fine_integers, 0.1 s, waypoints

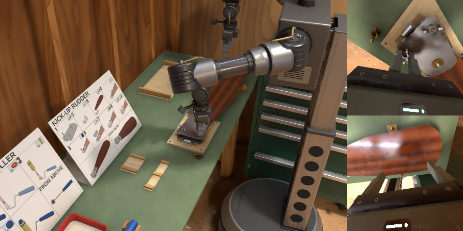R 378 -297 203, 0 0 -100, -2 -100 0, 110. L 382 238 70, 0 0 -100, 42 -91 0, 17. Base. Camera 90 1534 1124, 24 -77 -59, -95 -30 0
37758,-29746,20287,-31388,347,-46,11000,38196,23774,6977,30661,6668,-63,1675,0,0,0

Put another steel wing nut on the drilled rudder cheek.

37741,-29736,20320,-31239,343,-72,11000,38271,23887,6329,30663,6804,-35,0,17,1,3
